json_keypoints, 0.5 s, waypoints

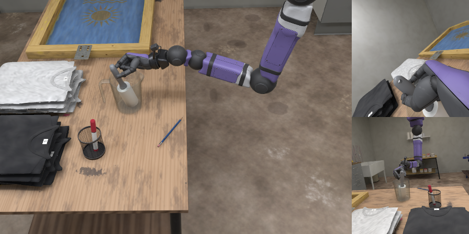R 593 -73 1044, 76 56 -33, 59 -81 -1, 9, tips 16 27 122, 15 69 123, 7 33 70, -8 29 64, -17 31 57. Base. Camera 350 974 1879, 2 -70 -72, -100 0 -3
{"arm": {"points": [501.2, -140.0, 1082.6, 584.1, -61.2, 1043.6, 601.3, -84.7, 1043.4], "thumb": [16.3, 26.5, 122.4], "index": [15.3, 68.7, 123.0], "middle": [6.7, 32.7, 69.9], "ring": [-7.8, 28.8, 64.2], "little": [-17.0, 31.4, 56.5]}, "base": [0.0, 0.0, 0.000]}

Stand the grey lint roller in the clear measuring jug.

{"arm": {"points": [501.1, -140.0, 1082.2, 579.9, -55.5, 1043.1, 605.2, -90.3, 1042.8], "thumb": [16.4, 15.4, 122.5], "index": [15.5, 80.5, 123.2], "middle": [6.7, 32.7, 75.9], "ring": [-8.2, 29.7, 70.6], "little": [-17.9, 31.4, 58.4]}, "base": [0.0, -0.1, 0.000]}
